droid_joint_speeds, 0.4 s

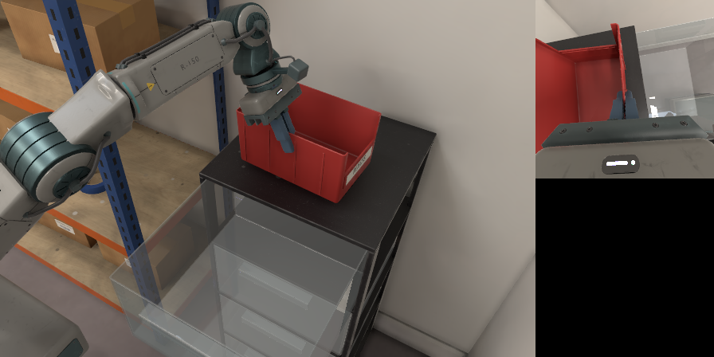R joints -60 49 27 38 -45 89 -100, 387 611 332, 43 0 -90, -7 -100 -3, 3. Torso joints 358. Camera 682 24 876, -36 62 -69, 86 51 1

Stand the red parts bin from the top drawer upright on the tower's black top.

[0.04, 0.00, 0.02, 0.13, 0.00, -0.15, -0.05, 1.00, 0.000]
